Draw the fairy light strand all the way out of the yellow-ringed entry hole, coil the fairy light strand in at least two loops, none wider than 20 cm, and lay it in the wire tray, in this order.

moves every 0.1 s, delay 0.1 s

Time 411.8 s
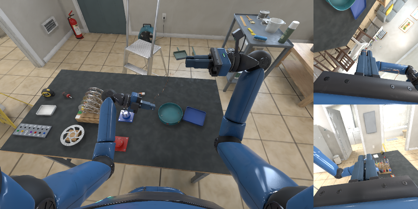C553 R523571352400504507507500600008e568630298 L495648357594534496533415542002e443644281

hold
hold
hold
hold
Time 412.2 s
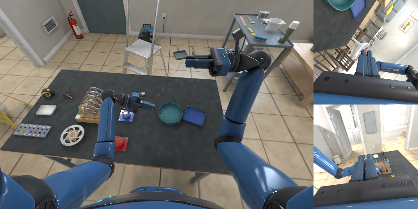C553 R523571352400504507507500600008e568630298 L495648357594534496533415542002e443644281

hold
hold
hold
hold
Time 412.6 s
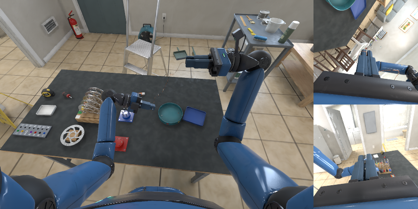C553 R523571352400504507507500600008e568630298 L495648357594534496533415542002e443644281

hold
hold
hold
hold
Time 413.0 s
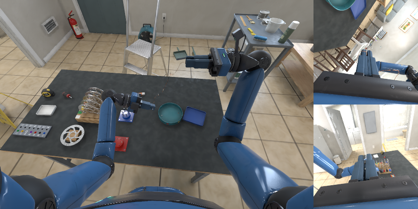C553 R523571352400504507507500600008e568630298 L495648357594534496533415542002e443644281

hold
hold
hold
hold
